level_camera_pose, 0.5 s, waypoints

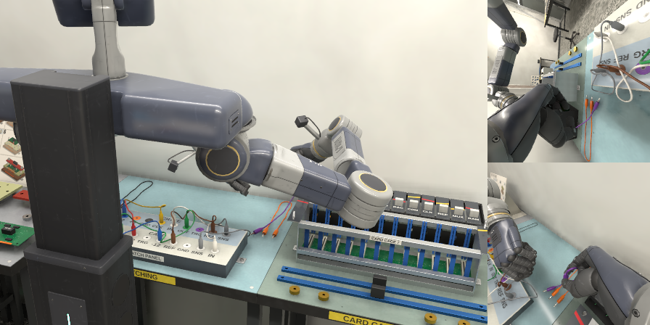R 115 617 1341, -54 83 -13, -16 5 99, 0, tips 15 38 124, 17 57 125, 7 45 63, -10 43 56, -22 42 51. L 4 663 1347, 50 81 31, -54 2 84, 6, tips 17 -32 106, 18 -63 108, 7 -44 75, -10 -40 66, -21 -39 59. Base. Camera 787, 0 39 92, 100 -1 0
R529654585446583487484505599000t500500500i500500500m500500500r500500500l500500500 L501666587550581531446502584006t500500500i500500500m500500500r500500500l500500500 B500500500

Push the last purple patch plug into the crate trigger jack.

R539649583453587485480506598000t503526488i504473486m500499500l501499501 L506672586523594523426502567006t500501500r500499499l500500499 B500500499
